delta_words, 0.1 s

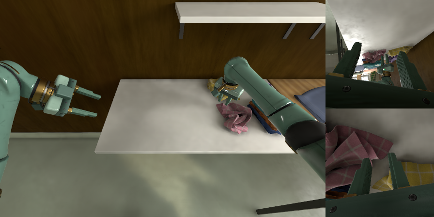R 307 458 464, 17 97 17, -71 1 70, 28. L -239 329 311, 67 70 25, 0 -34 94, 58. Base. Head 0 48. Camera 1269, 0 74 67, 100 0 0

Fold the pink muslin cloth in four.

R right 1 down 2 tipaway 0 L left 2 open 3
